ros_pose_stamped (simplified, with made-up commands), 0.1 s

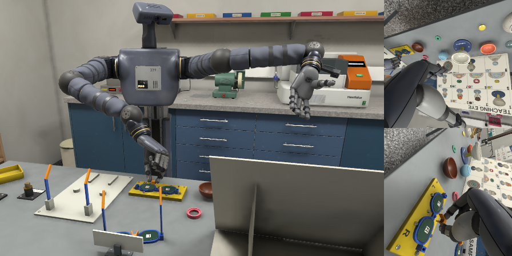R 656 100 55, 49 -10 -87, 20 98 0, 2, tips 15 33 125, 16 57 125, 7 43 71, -10 41 63, -21 40 58. L 639 586 308, 99 -2 -15, 14 47 87, 96, tips 15 12 123, 21 -106 124, 4 -106 125, -13 -107 122, -28 -104 102. Base. Camera 1429 229 462, -96 -1 -29, -2 100 0
right_pose: {position: {x: 0.6560, y: 0.1001, z: 0.0554}, orientation: {x: 0.099, y: 0.961, z: -0.026, w: 0.257}}
right_gripper: {position: 0.0023}
right_thumb: {thumb_x: 0.0151, thumb_y: 0.0332, thumb_z: 0.1247}
right_index: {index_x: 0.0158, index_y: 0.0575, index_z: 0.1254}
right_middle: {middle_x: 0.0066, middle_y: 0.0435, middle_z: 0.0710}
right_ring: {ring_x: -0.0096, ring_y: 0.0409, ring_z: 0.0632}
right_little: {little_x: -0.0213, little_y: 0.0397, little_z: 0.0575}
left_pose: {position: {x: 0.6386, y: 0.5860, z: 0.3077}, orientation: {x: 0.397, y: 0.648, z: 0.329, w: 0.562}}
left_gripper: {position: 0.0960}
left_thumb: {thumb_x: 0.0150, thumb_y: 0.0121, thumb_z: 0.1231}
left_index: {index_x: 0.0211, index_y: -0.1057, index_z: 0.1242}
left_middle: {middle_x: 0.0040, middle_y: -0.1063, middle_z: 0.1253}
left_ring: {ring_x: -0.0125, ring_y: -0.1069, ring_z: 0.1216}
left_little: {little_x: -0.0281, little_y: -0.1044, little_z: 0.1022}
base: {forward: 0.0000, left: 0.0000, turn_left: 0.000}

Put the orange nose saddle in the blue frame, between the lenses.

right_pose: {position: {x: 0.6539, y: 0.1083, z: 0.0480}, orientation: {x: 0.094, y: 0.961, z: -0.024, w: 0.260}}
right_gripper: {position: 0.0000}
right_thumb: {thumb_x: 0.0154, thumb_y: 0.0359, thumb_z: 0.1241}
right_index: {index_x: 0.0163, index_y: 0.0549, index_z: 0.1247}
right_middle: {middle_x: 0.0065, middle_y: 0.0433, middle_z: 0.0714}
right_ring: {ring_x: -0.0097, ring_y: 0.0410, ring_z: 0.0631}
right_little: {little_x: -0.0210, little_y: 0.0393, little_z: 0.0580}
left_pose: {position: {x: 0.6385, y: 0.5855, z: 0.3081}, orientation: {x: 0.397, y: 0.647, z: 0.328, w: 0.562}}
